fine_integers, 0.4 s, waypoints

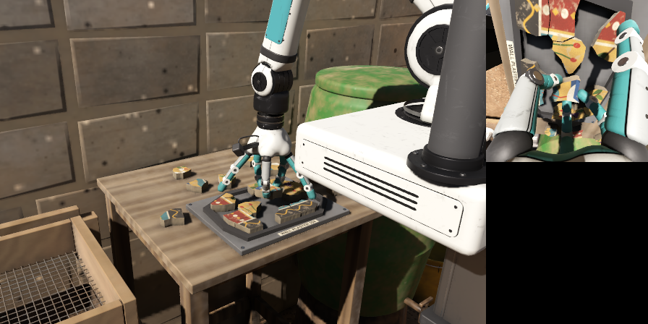R 422 55 65, 0 0 -100, 72 -69 0, 36, tips 0 -26 146, 102 -34 138, 15 21 147, -16 21 146, -102 -33 138. Base. Camera -282 618 488, 76 -53 -37, -57 -82 1
42193,5543,6479,28906,12305,73,3643,0,-2569,14626,10215,-3368,13785,1549,2109,14653,-1599,2149,14628,-10187,-3329,13784,0,0,0

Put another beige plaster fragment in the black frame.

40867,4653,6177,29595,10515,54,2067,0,-2249,14474,10181,-3365,13808,1357,1859,14470,-1358,1906,14490,-10175,-3331,13794,61,-9,1
